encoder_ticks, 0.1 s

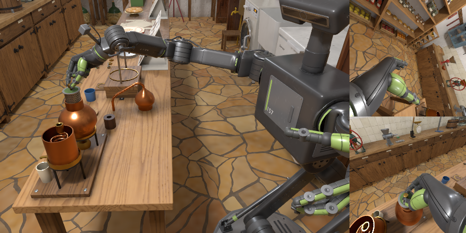R joints 95 34 -69 64 -133 77 -79, 727 -281 283, 55 34 -76, 50 -86 -3, 3, tips 15 33 124, 16 58 125, 7 45 62, -10 43 56, -22 42 51. L joints 80 112 -30 138 -92 70 -31, 351 369 396, 86 -46 -20, -35 -84 42, 96, tips 15 12 123, 21 -106 124, 4 -106 125, -13 -107 122, -28 -104 102. Torso joints 346. Base. Camera 621 628 699, -23 -81 -55, -96 27 -1
3127,2433,1264,2778,529,2919,1145,3,15,33,124,16,58,125,7,45,62,-10,43,56,-22,42,51,2956,3320,1704,3623,996,2843,1691,96,15,12,123,21,-106,124,4,-106,125,-13,-107,122,-28,-104,102,346,0,0,2048

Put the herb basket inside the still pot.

3108,2443,1259,2795,522,2908,1162,0,16,46,120,18,46,120,7,45,62,-10,43,56,-22,42,51,2956,3321,1704,3623,996,2843,1691,96,15,12,123,21,-106,124,4,-106,125,-13,-107,122,-28,-104,102,346,0,0,2048
